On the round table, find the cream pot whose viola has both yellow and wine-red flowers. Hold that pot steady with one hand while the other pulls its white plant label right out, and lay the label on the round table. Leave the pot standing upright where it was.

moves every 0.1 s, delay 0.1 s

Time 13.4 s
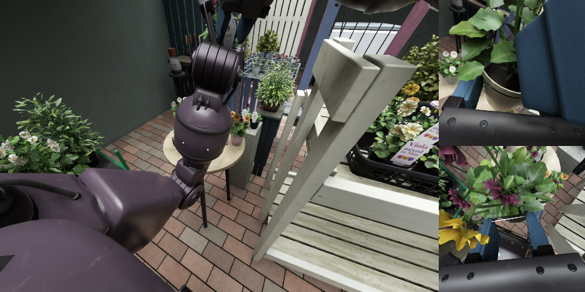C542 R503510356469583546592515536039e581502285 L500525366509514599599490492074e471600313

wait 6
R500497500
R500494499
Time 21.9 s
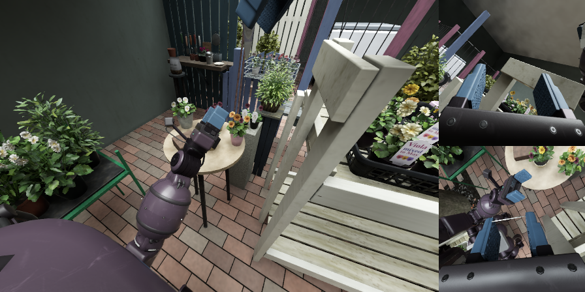C542 R512504329455585526572517567039e598505277 L498550346553433552525454415069e437626258

R502506491499495500500 L506475488507518491500
R502505492499495499500 L506476489507518492496
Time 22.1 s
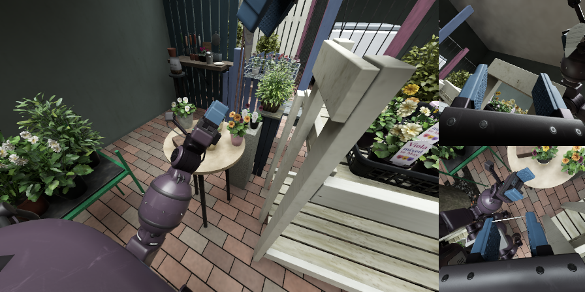C542 R512505327454585524569518570039e599507277 L499544343555427540508457410065e439626263

R501504493499496499500 L505477489507518492500
R501503495500497500500 L505478489507518492496
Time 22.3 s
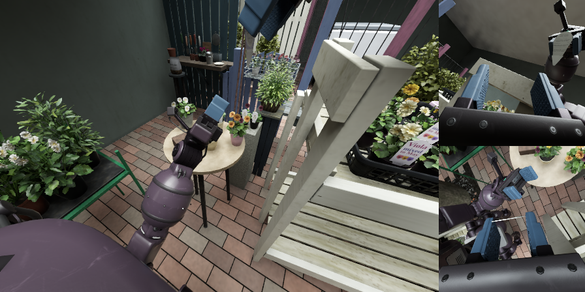C542 R512506326454586522567518572039e600508277 L500540342555423532498460408061e440626265

R501503496500498500500 L505479489508517492500
L505479489508517493496
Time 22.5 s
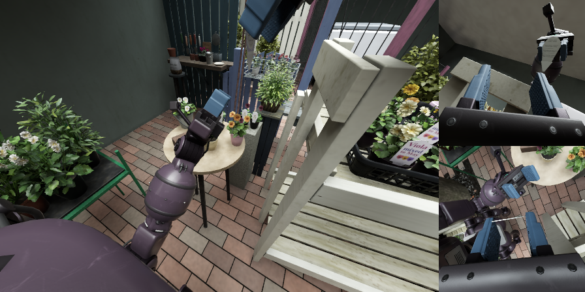C542 R512507324453586521566517573039e600508277 L501536339554419521484465408057e442625269

L505480490509518493500
L504480489509518493496e518494521
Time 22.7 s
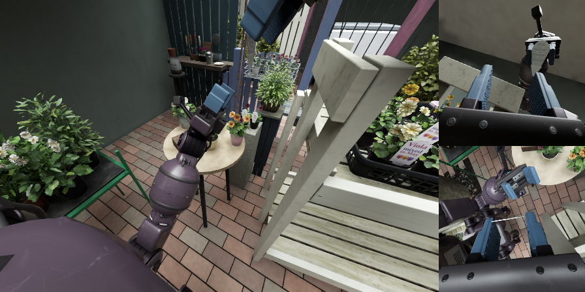C542 R513507324453586521565518574039e600509277 L502531337552415510471472408053e445624273

L505481489509518493500e527494517
L505482489509517493496e528493516
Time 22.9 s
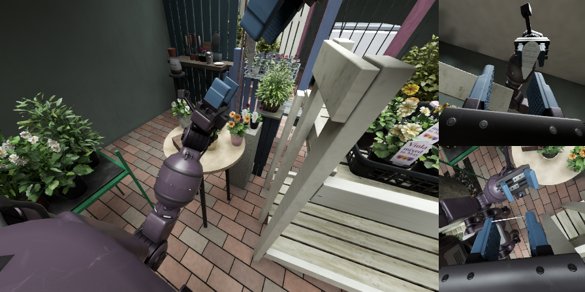C542 R513507324453586521565517574039e601508277 L503528335548412498459479411049e448623278

L505483490509517493500e529492515
L505486491508514494497e529492510
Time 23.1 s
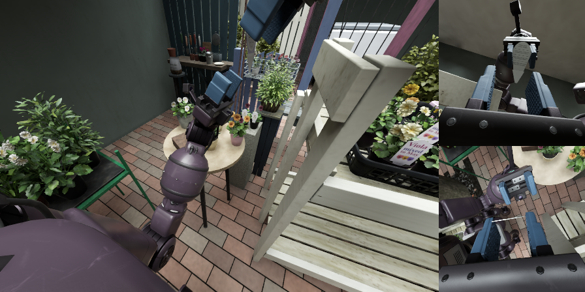C542 R513507324453586521565518574039e600508277 L504524333543411487447486416045e454622281

L505489492506510496500e523493507
L503494495504505498500
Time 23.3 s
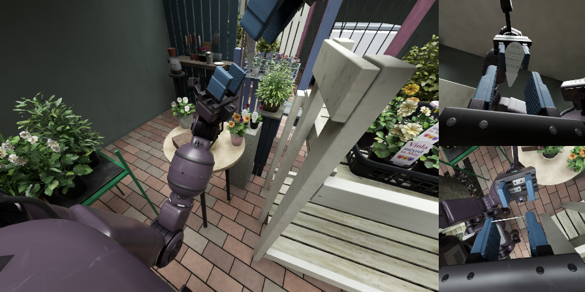C542 R512507324453586521565517574039e600508277 L505520331536410476437495423042e462619284

hold
hold
